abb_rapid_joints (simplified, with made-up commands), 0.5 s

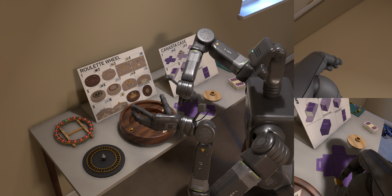R joints 121 30 -117 119 -80 109 27, 394 -223 890, 27 -16 -95, -48 -88 1, 3, tips 16 33 125, 16 57 126, 6 45 63, -10 43 56, -22 42 51. L joints 50 30 -4 142 21 -81 121, 487 198 1192, 69 -71 14, -72 -70 3, 96, tips 15 12 123, 21 -106 124, 4 -106 125, -13 -107 122, -28 -104 102. Torso joints 204. Base. Camera 326 994 1824, 16 -78 -60, -98 -21 1
T_ROB_R: MoveAbsJ [120.5,29.7,-117.2,119.3,-80.0,108.7,27.2], v10, fine, tool0;
T_ROB_R: g_MoveTo 2.9;
T_ROB_R: Set_thumb [15.9,33.1,124.7];
T_ROB_R: Set_index [16.3,57.0,125.6];
T_ROB_R: Set_middle [6.4,45.0,63.1];
T_ROB_R: Set_ring [-10.4,42.8,55.9];
T_ROB_R: Set_little [-22.0,42.1,51.1];
T_ROB_L: MoveAbsJ [49.7,29.6,-3.8,142.1,21.5,-80.9,121.3], v10, fine, tool0;
T_ROB_L: g_MoveTo 96.0;
T_ROB_L: Set_thumb [15.0,12.0,123.1];
T_ROB_L: Set_index [21.1,-105.7,124.2];
T_ROB_L: Set_middle [4.0,-106.2,125.3];
T_ROB_L: Set_ring [-12.6,-106.9,121.5];
T_ROB_L: Set_little [-28.1,-104.4,102.2];
Set_torso [203.6];
Set_base [0.0,0.0,0.0];

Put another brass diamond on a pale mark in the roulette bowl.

T_ROB_R: MoveAbsJ [115.4,7.6,-110.9,99.4,-71.1,110.4,33.8], v300, fine, tool0;
T_ROB_R: g_MoveTo 0.0;
T_ROB_R: Set_thumb [16.9,46.0,120.7];
T_ROB_R: Set_index [17.3,45.0,121.6];
T_ROB_R: Set_middle [6.3,45.0,62.9];
T_ROB_R: Set_ring [-10.7,43.0,55.5];
T_ROB_R: Set_little [-21.6,42.1,51.1];
T_ROB_L: MoveAbsJ [49.9,29.7,-3.7,142.1,21.7,-81.0,121.3], v10, fine, tool0;
Set_base [0.0,-0.3,0.0];
